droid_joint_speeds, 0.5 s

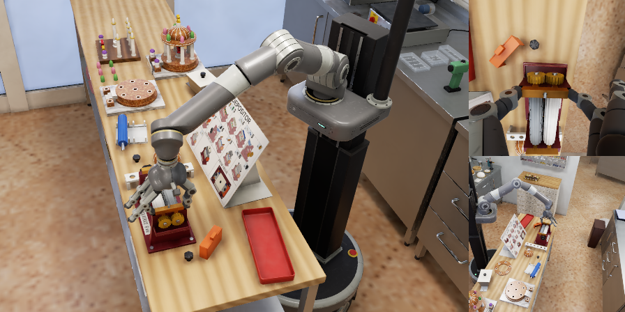R joints -14 54 -27 74 7 66 -12, 737 -25 163, 2 0 -100, 92 -40 2, 85, tips 0 -59 176, 30 117 163, 0 49 178, -30 117 164. Torso joints 898. Base. Camera 1413 928 1333, -54 -55 -64, -74 67 5

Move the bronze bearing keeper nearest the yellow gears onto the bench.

[-0.01, -0.09, -0.02, -0.01, -0.08, 0.12, -0.02, 0.55, 0.000, 0.008, 0.000, 0.000, -0.022, 0.015, 0.000, -0.008, -0.002, 0.000, -0.015, 0.009, 0.000, 0.000, 0.000, 0.000]
